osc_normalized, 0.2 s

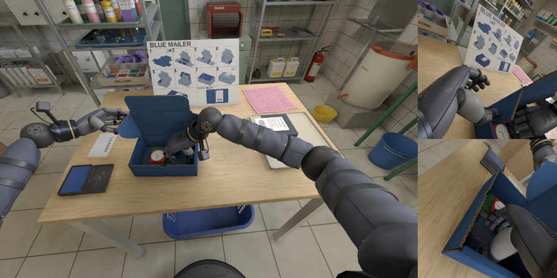R 500 66 18, 9 0 -100, 7 100 1, 45, tips 15 18 125, 21 79 126, 4 76 125, -12 76 122, -27 78 109. L 583 246 135, -7 -94 -35, -100 8 -1, 53, tips 13 -15 124, 21 -82 126, 4 -82 125, -13 -82 122, -27 -85 109. Base. Camera 127 -6 534, 67 -5 -74, -8 -100 0

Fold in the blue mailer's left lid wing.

[0.000, 0.000, 0.000, 0.000, 0.000, 0.000, -0.01, 0.000, 0.000, 0.000, -0.004, -0.009, -0.003, 0.000, 0.000, 0.000, 0.000, 0.000, 0.000, 0.000, 0.000, 0.000, -0.053, -0.083, 0.013, 0.000, 0.000, 0.000, -0.19, -0.002, 0.009, 0.000, 0.000, 0.000, 0.000, 0.000, 0.000, 0.000, 0.000, 0.000, 0.000, 0.000, 0.000, 0.000, 0.000, 0.000, 0.000]
